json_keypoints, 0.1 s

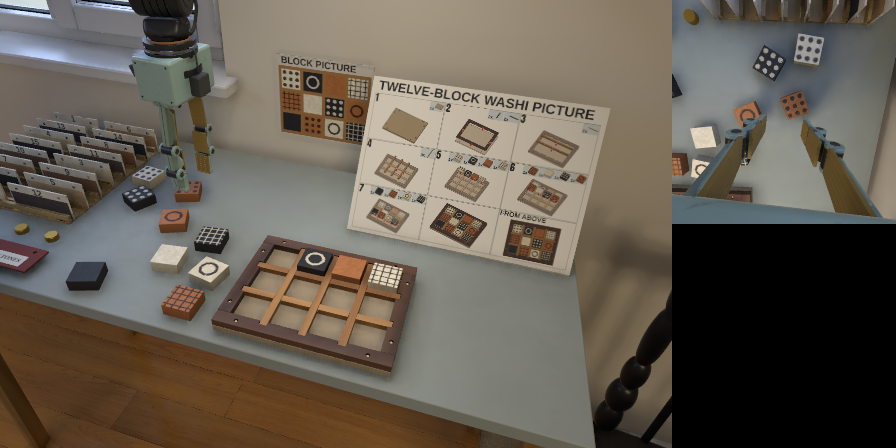R 942 193 83, -1 -1 -100, 99 -10 -1, 67. Camera 193 -326 614, 77 22 -60, 30 -96 3
{"arm": {"points": [943.0, 194.7, 203.1, 898.6, 197.8, 83.5, 985.0, 189.0, 82.7]}}

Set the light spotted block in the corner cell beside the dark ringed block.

{"arm": {"points": [963.4, 255.1, 201.1, 920.5, 260.4, 81.0, 1006.8, 250.1, 81.2]}}
